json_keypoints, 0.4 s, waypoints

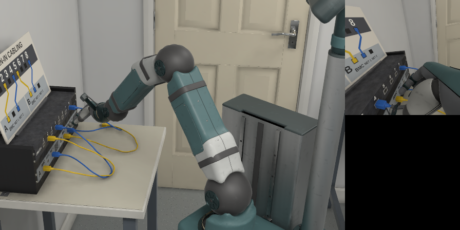R 10 -691 156, 47 -65 -60, -81 -59 1, 13, tips 15 28 124, 15 69 125, 7 43 74. Base. Camera 920 617 949, -66 -61 -44, -69 72 1
{"arm": {"points": [-46.8, -613.4, 227.8, 23.0, -681.4, 155.8, -4.0, -701.1, 156.0], "thumb": [15.3, 27.7, 124.2], "index": [15.4, 69.0, 124.8], "middle": [6.6, 43.3, 74.4]}, "base": [0.0, 0.0, 0.000]}

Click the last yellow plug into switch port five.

{"arm": {"points": [-47.5, -591.1, 272.6, 5.0, -640.0, 175.2, -16.3, -662.7, 180.2], "thumb": [14.8, 27.6, 124.3], "index": [15.3, 65.9, 125.5], "middle": [6.5, 43.3, 74.6]}, "base": [-0.1, 0.0, -0.001]}
